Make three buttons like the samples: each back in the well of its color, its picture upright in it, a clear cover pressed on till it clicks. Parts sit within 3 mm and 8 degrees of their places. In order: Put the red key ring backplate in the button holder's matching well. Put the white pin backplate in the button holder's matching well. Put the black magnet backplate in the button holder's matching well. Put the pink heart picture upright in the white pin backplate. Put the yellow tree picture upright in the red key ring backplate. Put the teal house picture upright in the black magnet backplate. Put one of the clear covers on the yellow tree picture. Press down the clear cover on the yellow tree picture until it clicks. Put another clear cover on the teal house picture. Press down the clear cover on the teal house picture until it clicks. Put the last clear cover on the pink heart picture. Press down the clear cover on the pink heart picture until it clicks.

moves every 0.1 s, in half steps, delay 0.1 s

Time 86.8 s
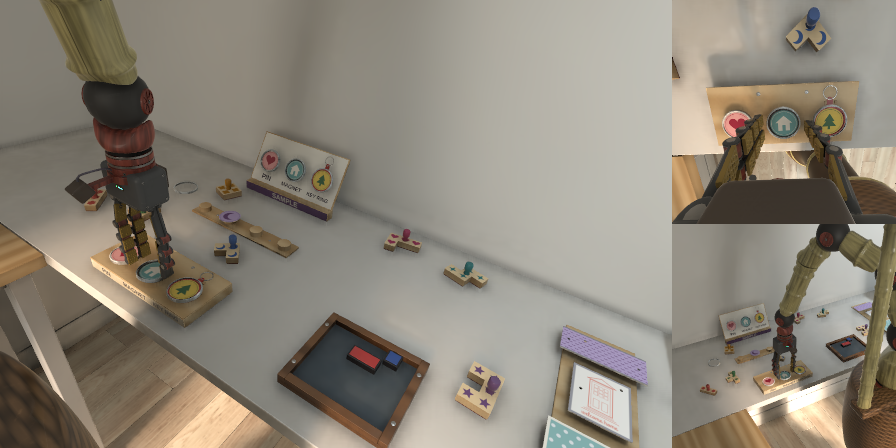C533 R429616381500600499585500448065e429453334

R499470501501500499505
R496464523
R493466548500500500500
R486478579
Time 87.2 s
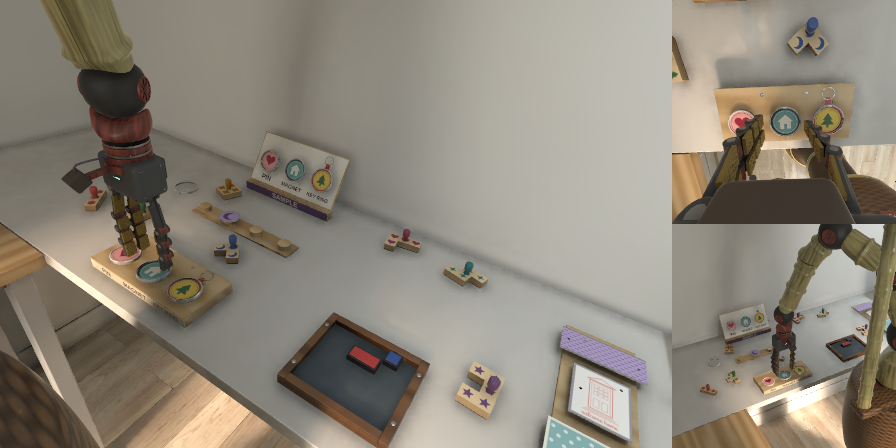C533 R428610384500600500585500448068e428450332

R483488598
R481496606
R482496607
R482496604
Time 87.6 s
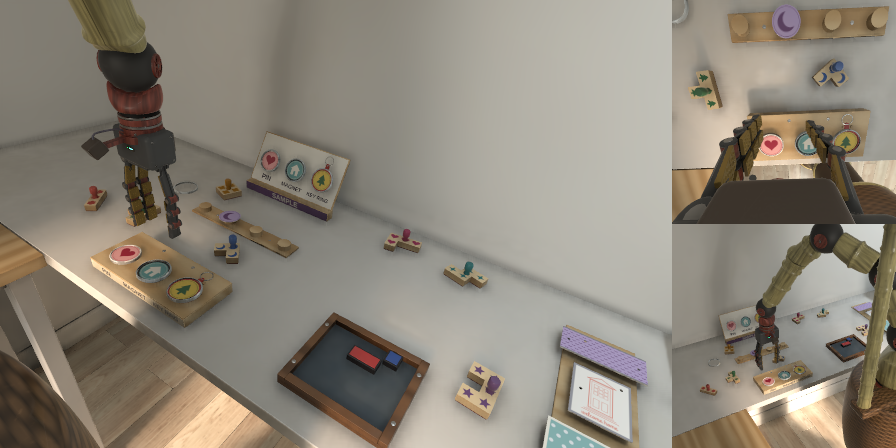C533 R424609409500600499585499448070e426458342

R482494604
R482496604
R481496606
R481498606
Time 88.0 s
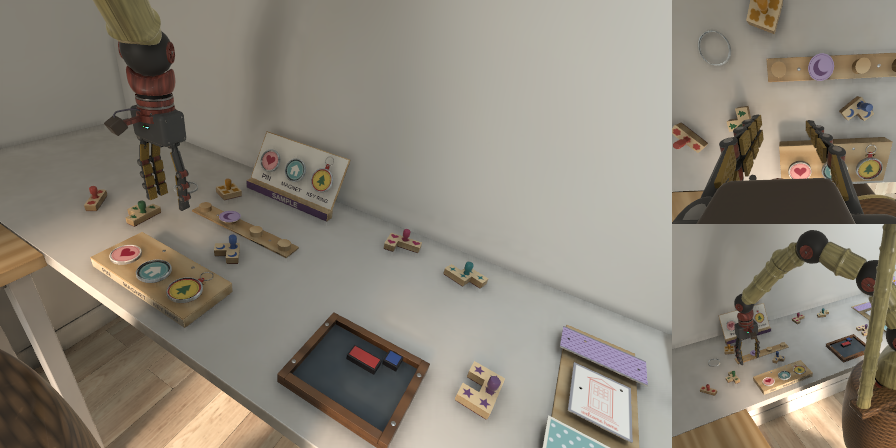C533 R420608433500600499585499448070e424470353

R481496606
R482498604
R484500603
R486512593
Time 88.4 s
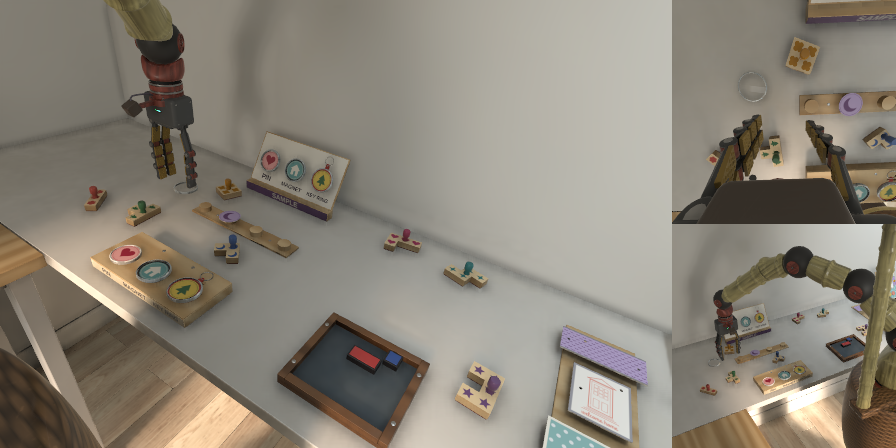C533 R417609453500600499585499448070e422488364

R486524579
R491536552
R495540527
R498532507
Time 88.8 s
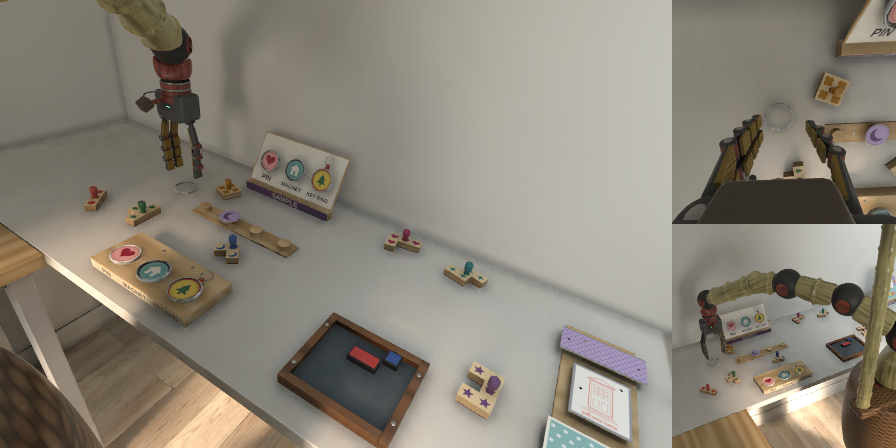C533 R414615469500600498585499448070e421508371

R500518500
R500506497
R500504494
hold
